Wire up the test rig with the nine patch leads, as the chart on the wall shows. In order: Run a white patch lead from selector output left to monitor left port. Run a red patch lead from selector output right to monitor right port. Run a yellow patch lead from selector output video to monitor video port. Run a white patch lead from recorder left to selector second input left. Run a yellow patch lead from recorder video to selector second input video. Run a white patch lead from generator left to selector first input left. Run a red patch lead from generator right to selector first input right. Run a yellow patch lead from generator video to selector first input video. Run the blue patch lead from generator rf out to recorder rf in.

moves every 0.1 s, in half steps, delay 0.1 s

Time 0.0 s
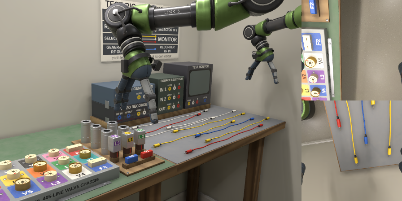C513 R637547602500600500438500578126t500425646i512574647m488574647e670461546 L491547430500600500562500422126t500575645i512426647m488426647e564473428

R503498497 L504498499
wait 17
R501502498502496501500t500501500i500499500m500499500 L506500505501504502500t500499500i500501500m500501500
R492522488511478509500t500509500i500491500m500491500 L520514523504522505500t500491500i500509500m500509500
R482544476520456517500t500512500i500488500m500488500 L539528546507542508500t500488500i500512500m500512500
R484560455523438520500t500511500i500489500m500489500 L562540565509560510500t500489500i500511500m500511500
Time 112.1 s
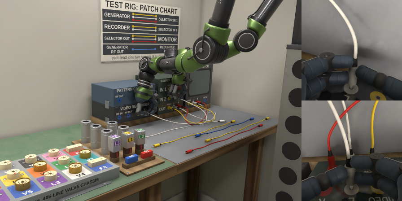C513 R537579615498600505427502431004t500486626i512507630m488509629e607501584 L500591582524594525431535437004t500513627i512493630m488491630e555510517

Lt500490495
R497498505 L499498502
R494496508 L494498508
R491496511 L493498511
R489496512 L491498511
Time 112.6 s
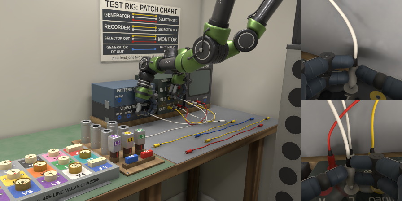C513 R537579615498600505427502431004t500486626i512507630m488509629e607501584 L500591582524594525431535437004t500513627i512494630m488491630e555510517

R492498509
R497498505 L497498505
R499498502 L499498502
hold
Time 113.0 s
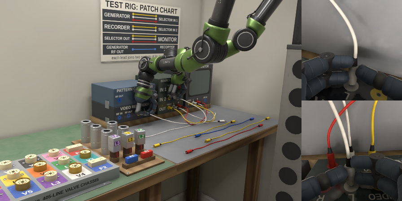C513 R536579616498600505427502431004t500486626i512507630m488509629e606501584 L499591582523594526431534437004t500513627i512494630m488491630e554510518

hold
hold
Rt500508496m500493496 Lt500491495i500508495m500508495
Rt500503499i500499498m500499498 Lt500497499i500501498m500502498
Rt500498502i500507500m500505500 Lt500502502i500493500m500495500
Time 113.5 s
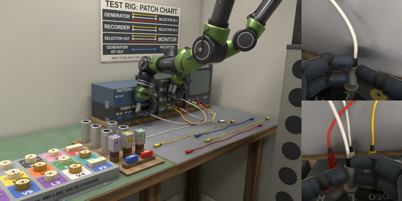C513 R536579616498600505427502431004t500486626i512507630m488509629e606501584 L499591582523594525431534437004t500513627i512493630m488491630e554510518

Rt500496503i500510501m500507501 Lt500505503i500490501m500493501
Rt500496503i500509501m500507501 Li500491501m500493501
Rt500496502 L501498502t500504502i500494500m500496500
Rt500499501i500502501m500502501 Lt500501501i500498500
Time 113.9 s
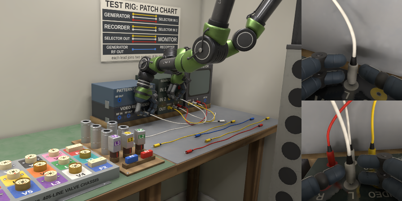C513 R535579616498600505427502431017t500482630i512517631m488517630e606501584 L499591583522594526431534437017t500518630i512483631m488483631e555510517

hold
R506500498502496501500t500501500i500499500 L501500498501504504500
R510500497508490506500 L503502495512510513500t500500499
R511500496509488508500 L504502493515512516500
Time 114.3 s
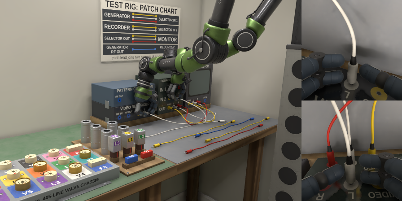C513 R536579616497600506428502431018t500482630i512517631m488517631e606501584 L499591583522594527430534438018t500518630i512483631m488483630e555510517

L506500492512508513500
R508498498504496505500
hold
hold
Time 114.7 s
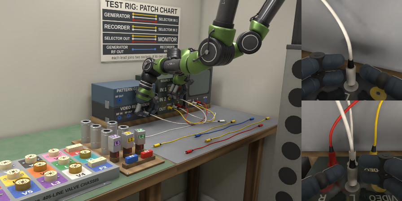C513 R537579616493599509431502427017t500482630i512516631m488517631e611504582 L499591582517593532425533443018t500518629i512483631m488483630e560512512

hold
Rt500505500i500496500m500495500 Lt500496500i500504500m500504500
Ri500495500 Li500505500
Rt500505500i500495500m500495500 Lt500495501i500505500m500505501
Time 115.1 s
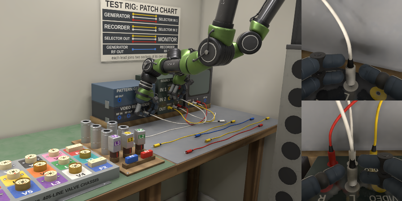C513 R537579616493599509431502427011t500486630i512514631m488514631e611504582 L499591582517593532425533443013t500515629i512485631m488485630e560512512

Rt500505500i500495500m500495500 Lt500495500i500505499m500505500
Rt500500499i500495500m500499500 Lt500495500i500505500m500505500
Rt500508494i500494496m500494496 Lt500499499i500501499m500501499
Rt500517487i500487492m500486492 Lt500491494i500507496m500507496
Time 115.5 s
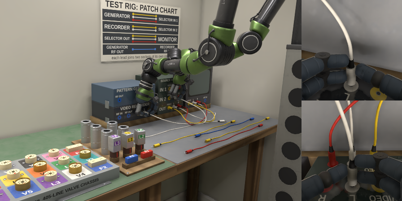C513 R537579616493599509431502427007t500487630i512510631m488512631e611504582 L499591582517593532425533443007t500513630i512489631m488488631e560512512

Rt500523482i500483489m500482489 Lt500483487i500513492m500514492
R500498500i500484490 Lt500478482i500517489m500518489
R497498503499500496500t500520484 L497498505499500498500t500480484
R492498509496500495500t500520485 L493498511
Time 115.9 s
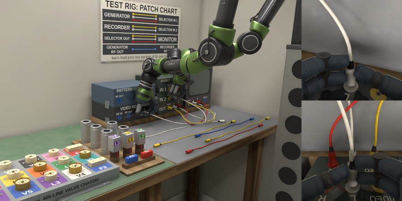C513 R537579616494599509431502427004t500490628i512510630m488511630e611503582 L499592582517593532425533443004t500510627i512489630m488489630e559512512

R486496515 L486498517498500499500t500481486
R481496520 L481496520i500517490
R477496526 L478496524
R475496527 L478496524
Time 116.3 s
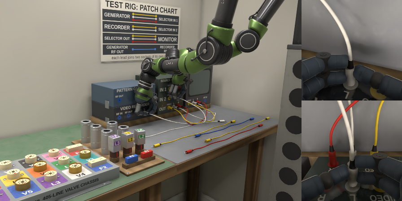C513 R536579617496600508431503427004t500490628i512510630m488511630e608502583 L498591583518593531425533443004t500510627i512489630m488489630e557511514

R478498524 L482496522
R482498518 L484498522
R488498510 L491498513
R495498504 L497498505
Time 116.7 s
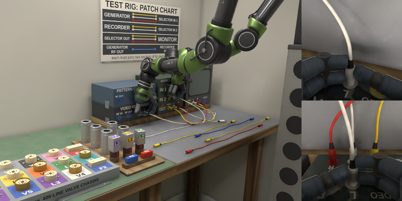C513 R536579617496600508431503427004t500490628i512510630m488511630e606501584 L498592583518594531425533443004t500510627i512489630m488488630e556511516

R501498498 L502498499
R505498494 L507498496
R505498494
hold
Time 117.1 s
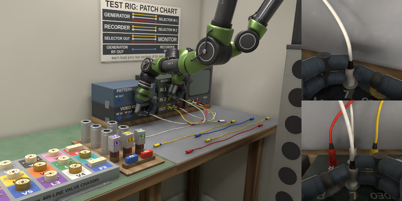C513 R536579617495600508431503427004t500490628i512510630m488511630e608502584 L498592583517593531425533443004t500510627i512489630m488488630e558511514

hold
hold
Rt500518487i500486491m500485491 Lt500484488i500515491m500515491
Rt500508494i500494496m500493496 Lt500493495i500507496m500507496
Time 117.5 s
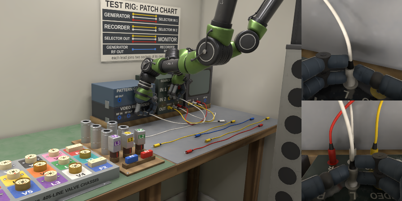C513 R536579617495600508431502427004t500490628i512510630m488511630e609502583 L498592583518593531425533443004t500510627i512489630m488488630e558511514

Rt500497500i500503499m500502499 Lt500504501i500497499m500498499
Rt500492501i500507500m500506500 Lt500508502i500493500m500494500
Rt500492502i500508501m500506501 Lt500508502i500493500m500494500
Rt500493502i500506501m500505501 Lt500507502i500495501
Rt500498501i500502500m500502500 L502498499t500503501i500498501
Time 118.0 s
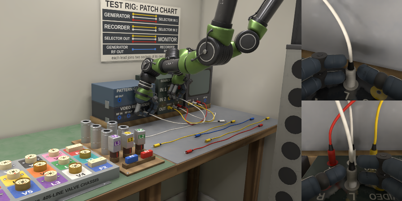C513 R536579616495600508431502427017t500482629i512517631m488516630e609502583 L498592582518593531425533443017t500518629i512483630m488483630e558511513

Lt500500501m500500501
R505490496501500504500t500501500 L503490495t500499500
R512474490504500511500t500501500 L504474484m500501500
R524462484506504519500 L506462471500496500500
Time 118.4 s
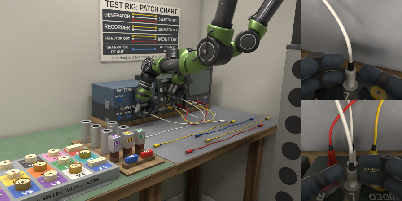C513 R536578616495600508431502427019t500481630i512518630m488517630e611503583 L498591582518593531425533443019t500519630i512482631m488482631e559512513

R536458483505512522500 L508460458498486501500
R559462482502528527500 L513464441496472499500
R582468481500546534500 L516468422494454500500
R601474482498560540500 L517470407492440500500
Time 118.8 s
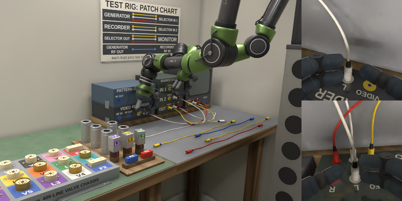C513 R542572614482598511425494434019t500482630i512518630m488517630e627509579 L500585575515594531431532435019t500519630i512482631m488483631e564513507

R611476480495566544500 L519474400489432499500
R615484479492570542500 L520478395487428500500
R617492479486572538500 L520486394487424500500
R617508479482574529500 L520496389485422500500
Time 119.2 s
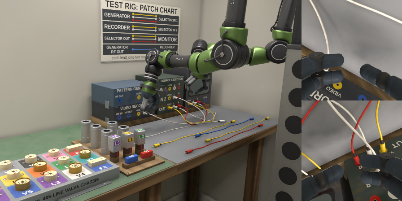C513 R560569611465592519410472466019t500482630i512518630m488517630e651513575 L502581558503596530461528412019t500519630i512482631m488483631e572513499

R616526477475574520500 L520508389485420500500
R614544475472574511500 L520518389485420498500
R609560475469574501500 L519528392487420498500
R607570473469576493500 L520536394487420498500
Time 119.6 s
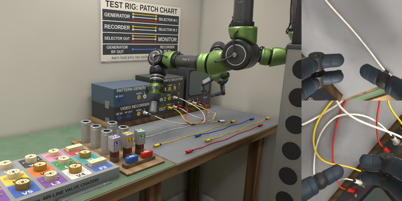C513 R577572607462590522408460505019t500482630i512518630m488517630e664512571 L505582542492597522499522402019t500519630i512482631m488483631e577513495

R605578474469576489500 L520542394487420500500
R605580474470576484500 L520542395485422500500
R601578475471576480500 L519542398485424500500
R581562479478562482500 L517534418489438499500
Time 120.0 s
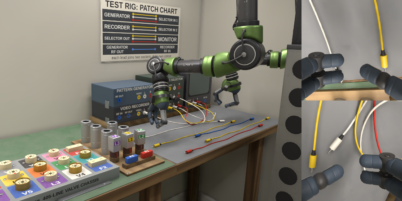C513 R597586603478596519421471555019t500482630i512518630m488517630e671510565 L508589522485599508548514413019t500519630i512482631m488483631e583512494

R550538487486538488500 L509520449494460500500
R523516493494516494500 L504508478
hold
hold
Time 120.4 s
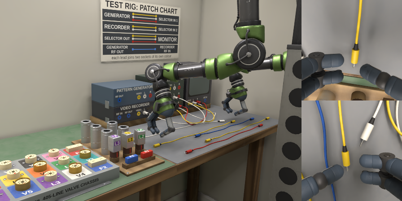C513 R605593600489598515434481573019t500482630i512518630m488517630e671510563 L509592513484599501566511426019t500519630i512482631m488483631e583512495

hold
R498526501494500487500 L500524500498502492500
R498550501488500474500 L498548499495502485500
R496560501488500474500 L498560499
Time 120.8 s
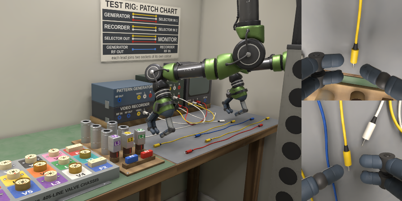C513 R605594600490599514434483573019t500482630i512518630m488517630e670511564 L509593513485599500566511426019t500519630i512482631m488483631e583512496

R498552501 L496554499
R499542498 L500544500
R501536498 L504536499
R503524497 L504522499
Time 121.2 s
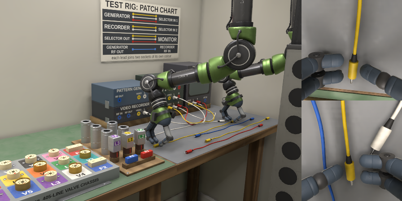C513 R605603600502600508433495574018t500482629i512517630m488517630e661512570 L509603513491600498567505426018t500518629i512482631m488483631e576513498

R502518499i500500501
Rt500497503 Li500501500
Lt500502503
Rt500495505i500501502 Lt500503503i500501500
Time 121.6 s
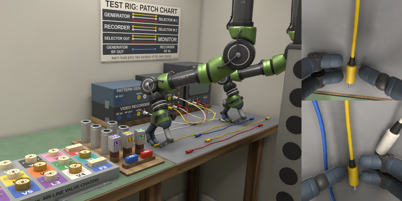C513 R606604600501600508433495574015t500485626i512517629m488517630e660512570 L509604513491600499566505425017t500516627i512481630m488483631e575513499

Rt500494505 L502514501500500500500t500500502i500502500m500502499
Rt500494506 Lt500498500i500504499m500504498
Rt500493507i500501503 Lt500496499i500505498m500505497
Ri500502503
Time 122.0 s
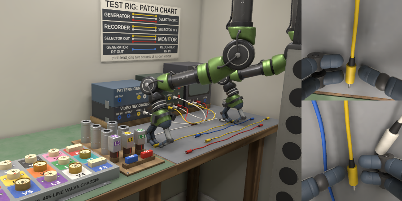C513 R605604600501600508433495574015t500484626i512516630m488517630e661512570 L509604513491600498567505426016t500516626i512482629m488484630e575513499

Ri500501503 Lt500498501i500503500m500502500
Rt500501504i500496501m500495501 Lt500495499i500505499m500504499
Rt500502502i500495500 Lt500492497i500507498m500506497
Rm500495500 Lt500493498
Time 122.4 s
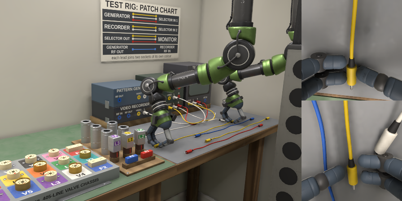C513 R605604600501600508433495574015t500484628i512516631m488517630e661512570 L509605513491600499567505426009t500513624i512486627m488488628e575513499

Rt500502502i500495500m500494499 Lt500494498i500506499m500507497
Ri500495500m500494499 Lt500494499m500507498
Rm500499500
Rt500497503i500501501 Lt500494498i500506499
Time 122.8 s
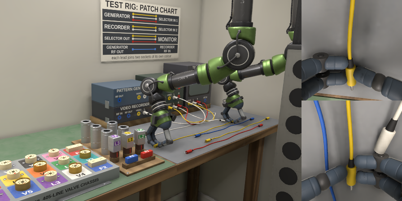C513 R606604600502600508433495574007t500486627i512511630m488510631e661512570 L509605513491600499567505426005t500510624i512488627m488489629e575513499

Rt500502500i500497499m500496498
Rt500507497i500494497m500492496
Rt500511495i500491496m500489494
Ri500492496
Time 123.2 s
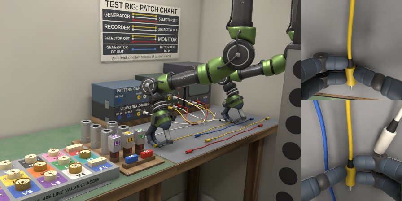C513 R605604600502600508433495574005t500487626i512509629m488509630e661512570 L509605513491600499567505426005t500510624i512488627m488489629e575513499

Rt500509496
R498504501 L502500501
R499492498 L502488499
R498482499 L502478501
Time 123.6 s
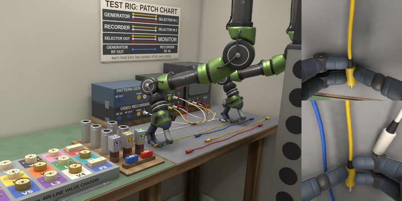C513 R605604600501600508433495574004t500487625i512509628m488509630e661513570 L509605513491600499567505426005t500510625i512488628m488489629e576513498

R497474497 L502472501t500492497i500507498m500509496
R495464497502500508500 L502462506501500502500
R491454499507500517500 L502454512502500506500
R490458501510500520500 L502456514502500508500t500491495i500508496m500510495
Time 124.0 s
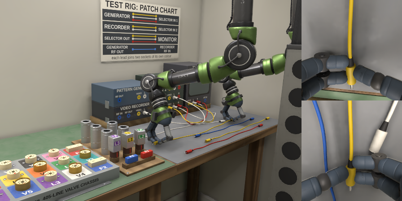C513 R604601600501600509433494574004t500488626i512509629m488509630e662512569 L509601513491600499567505426004t500510626i512488629m488489630e577513498

R492472500 L503472510
R496488501
hold
L500500500
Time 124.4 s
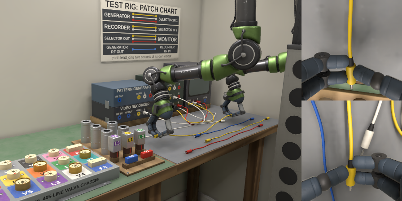C513 R603595600492599513434485573004t500488626i512509629m488509630e667511566 L509595515488599500566508426004t500510626i512488629m488489630e580512496

hold
R495496497501496502500 L501498504502504499500
R472478492507474508500 L502488520504526499500
R447460485514450517500 L504480539508550500500
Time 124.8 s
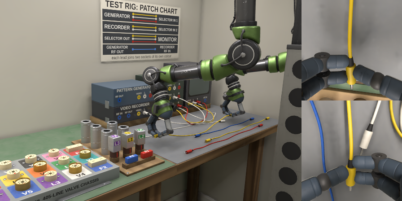C513 R602595600492599513433485572004t500488626i512509629m488509630e668511567 L509595516488599500565508425004t500510626i512488629m488489630e580512496

R427446481519432519500 L506474553512570498500
R418442479519424519500 L506470559514578498500
R414440478520422517500 L507470563514580498500
R414440478521422513500 L505470563515580500500
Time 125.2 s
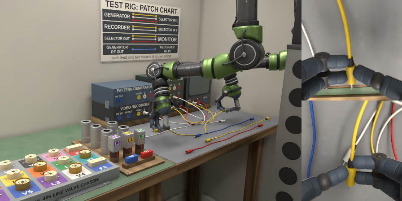C513 R590587597476596517413471541004t500488626i512509629m488509630e668511570 L510591525491599511533513406004t500510626i512488629m488489630e582512494

R412440479522424510500 L503470564515580500500
R411442481523424506500 L501472565516580499500
R407448485523424501500 L498476570516580497500
R403458490524424495500 L494482575514580498500
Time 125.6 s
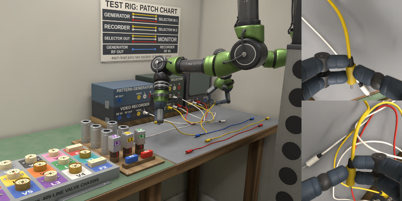C513 R575577594464592515407464496004t500488626i512509629m488509630e662512574 L510586536499598521488521403004t500510626i512488629m488489630e582512492

R398474500523426487500 L485492582514580498500
R392488508521428479500 L479502588514578498500
R386504518518430469500 L468514594515576500500
R387514526514432462500 L462520595515570500500
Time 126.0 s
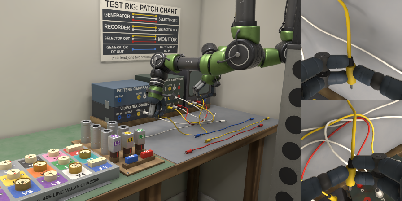C513 R557573594466593511415475453004t500488626i512509629m488509630e645513575 L508585550512596526447529420004t500510626i512489629m488489630e575513496

R395520532510442464500 L459524592513560500500
R409522536504454465500 L459524584508546500500
R426522544500472465500 L457522572506528500500
R443520545495486464500 L461520556
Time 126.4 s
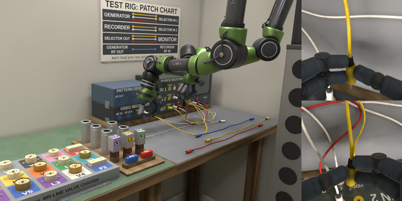C513 R540577600484598507432494427004t500488626i512509629m488509630e620507577 L501589565522594526424533444004t500510626i512489629m488489630e565513505

R466512533494496473500 L473512535
L486506517
hold
hold
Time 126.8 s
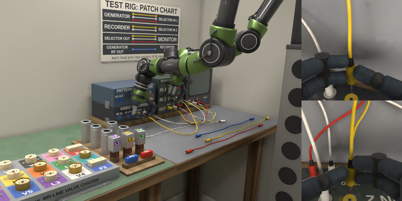C513 R534579605498600504434502425004t500488626i512509629m488509630e607502580 L496592571523594527422534447004t500510626i512489629m488489630e560512509

hold
hold
hold
R494500508502500501500 L495498510501500502500
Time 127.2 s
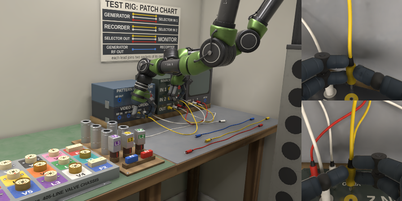C513 R535579605498600504434502425004t500488626i512509629m488509630e607502580 L496592571522594527422534447004t500510626i512489629m488489630e560512509

R488500514 L491498517
R484500517 L487498521503500503500
R486500517 L489498518
R490498514 L491498513
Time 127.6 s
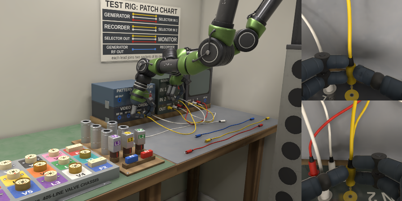C513 R532579607498600505434502425004t500488626i512509629m488509630e604500581 L494592573521594528422533447004t500510626i512489629m488489630e558512511

R493498511 L493498511
R494498508 L493498511
R496498507 L494498508
hold
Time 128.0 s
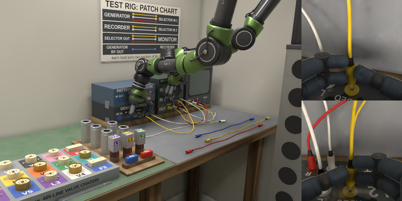C513 R531579609498600505434502425004t500488626i512509629m488509630e602499581 L493592575521594528422534447004t500510626i512489629m488489630e557511513

R499498504 L497498505
hold
hold
hold
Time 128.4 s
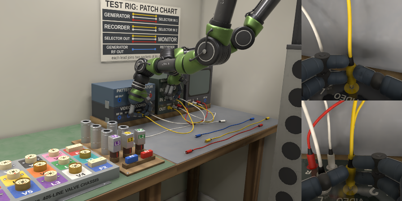C513 R531579609498600505434502425004t500488626i512509629m488509630e602499582 L493592575521594528422534447004t500510626i512489629m488489630e556511513

R495498506 L497496505
R493498511 L494496508
R490498514 L491496513
R486498517 L488496516
R484496517 L485496519
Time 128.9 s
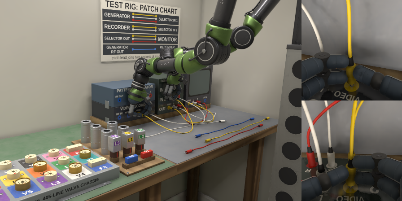C513 R530579610498600505434502425004t500488626i512509629m488509630e600498582 L492591576521594528422534447004t500510626i512488629m488489630e555511514

R482494522 L480494523
R477494526 L477494526
R477496526501500502500 L477496526
R478498524 L480498523498500499500
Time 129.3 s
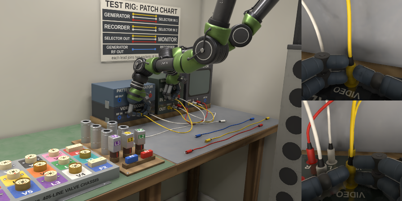C513 R528579611498600505434502425004t500488626i512509630m488509630e598496583 L491591577520594529422533447004t500510626i512488629m488489630e554510515

R482500518 L482498522
R491502511 L490498514
R497500503498500499500 L496498507
R503500497 L501498502
